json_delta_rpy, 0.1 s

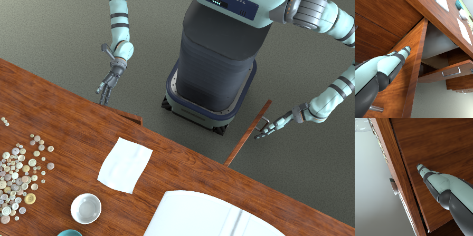R 508 -267 761, 65 46 61, 72 -9 -69, 25, tips 47 87 62, 23 121 81, 3 129 86. L 340 267 746, -6 -98 -17, -82 -5 57, 25, tips 46 -87 62, 23 -120 81, 4 -129 85. Camera 981 136 2067, -34 -10 -93, -43 90 6

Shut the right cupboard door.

{"right": {"position": {"x": 6.3, "y": 0.5, "z": 0.5}, "rotation": {"roll": 0.5, "pitch": 0.5, "yaw": -0.4}, "middle": {"middle_x": -0.2, "middle_y": 0.3, "middle_z": -1.5}}, "left": {"grip": 0.30}}
